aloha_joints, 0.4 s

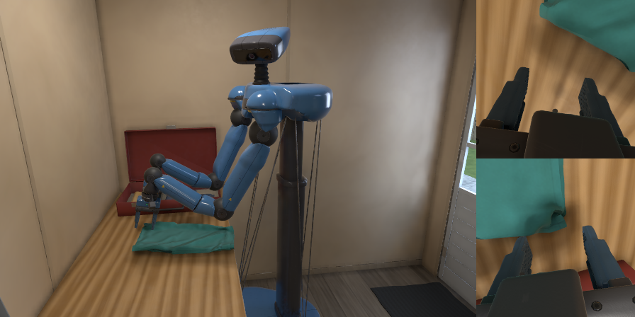R joints -12 20 104 -3 -110 -80, 570 -125 156, 25 0 -97, 97 1 25, 58. L joints -14 22 102 -4 -110 -77, 575 105 155, 24 0 -97, -97 0 -24, 58. Torso joints 686. Base. Camera 397 1371 785, -18 -95 -27, -98 19 -2
[-0.249, 0.379, 1.780, -0.068, -1.920, -1.350, 0.61, -0.208, 0.351, 1.823, -0.059, -1.925, -1.396, 0.62, 0.686, 0.000, 0.000, 0.000]

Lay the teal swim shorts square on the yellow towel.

[-0.251, 0.377, 1.785, -0.069, -1.921, -1.349, 0.61, -0.207, 0.349, 1.828, -0.059, -1.926, -1.397, 0.62, 0.686, 0.009, 0.010, -0.058]
